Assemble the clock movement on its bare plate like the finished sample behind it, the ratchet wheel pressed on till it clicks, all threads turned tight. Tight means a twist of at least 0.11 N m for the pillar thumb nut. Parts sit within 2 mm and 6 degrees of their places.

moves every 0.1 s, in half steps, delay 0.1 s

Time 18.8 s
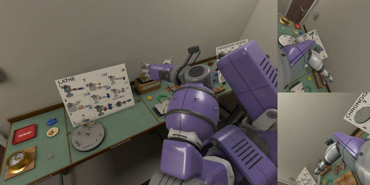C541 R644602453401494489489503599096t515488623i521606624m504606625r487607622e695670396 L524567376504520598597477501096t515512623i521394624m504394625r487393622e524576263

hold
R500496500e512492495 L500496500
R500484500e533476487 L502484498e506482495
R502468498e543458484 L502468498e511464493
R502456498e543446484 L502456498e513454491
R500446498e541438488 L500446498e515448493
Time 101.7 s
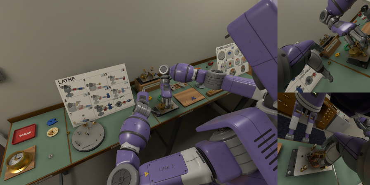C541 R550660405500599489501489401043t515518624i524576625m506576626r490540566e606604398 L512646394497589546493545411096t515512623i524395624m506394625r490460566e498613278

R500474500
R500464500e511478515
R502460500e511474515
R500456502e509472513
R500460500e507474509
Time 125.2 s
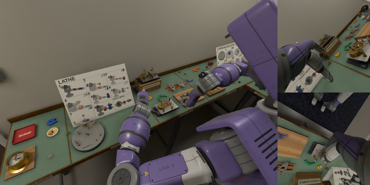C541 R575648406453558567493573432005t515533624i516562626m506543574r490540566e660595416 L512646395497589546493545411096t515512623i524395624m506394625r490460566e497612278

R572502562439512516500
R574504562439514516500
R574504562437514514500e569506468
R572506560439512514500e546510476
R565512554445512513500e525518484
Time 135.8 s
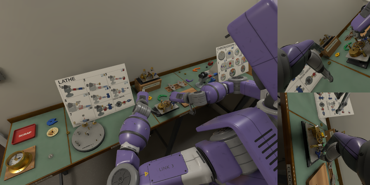C541 R564662412510583554407488535004t514533625i515560626m506543573r490540565e651622408 L512646394497589546493545411096t515512623i524395624m506394625r490460566e498612278

Rm500500501
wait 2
R500478500
R500458500
R500454500e493474513
R500462500
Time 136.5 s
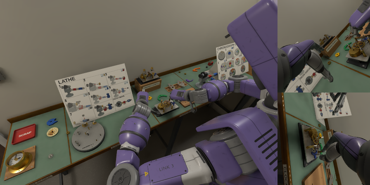C541 R564656412510583554407488535005t515532625i516561626m506543574r490540566e651620409 L512646394497589546493545411096t515512623i524395624m506394625r490460566e498612278

R500478500
R500492500
hold
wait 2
Rt500496501i500507501m500500504
Rt499482502i499522502m499505522
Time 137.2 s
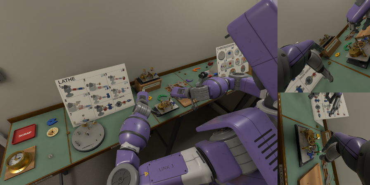C541 R564652412510583554407488535005t515532625i516561626m506543574r490540566e650617411 L512646394497589546493545411096t515512623i524395624m506394625r490460566e497613278

Rt500467501i502534501m497528544
Rt500461498i506536497m498549544
Rt501471496i506525496m498556528
Ri506512497m503537508
Rm503519500
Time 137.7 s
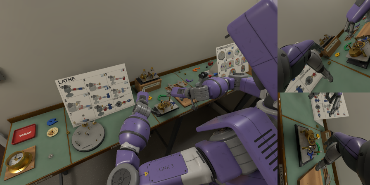C541 R564652412510583554407488535085t515493625i520599626m504587625r490540566e650617411 L512646394497589546493545411096t515512623i524395624m506394625r490460566e497613278

hold
Rm501504500
hold
R501500506500498500500t500509501i500497501m500495500
R505500528500488500500t500515501i500491501m500489500
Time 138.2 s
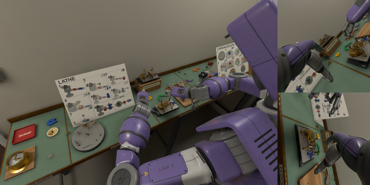C541 R564652412510583554407488535096t515488623i523606624m507607625r490540566e650617411 L512646394497589546493545411096t515512623i524395624m506394625r490460566e497613278

R511500555500478500500t500517501i500489501m500487500
R515502579502470498500t499515500i500488500m500487500
R519502595502464498500t499513500i501490499m500488500
R519500603502460500500t500507500i500489500m500488500e575452505
R522500604502458500500t500502500i500494500m500494500e561446504
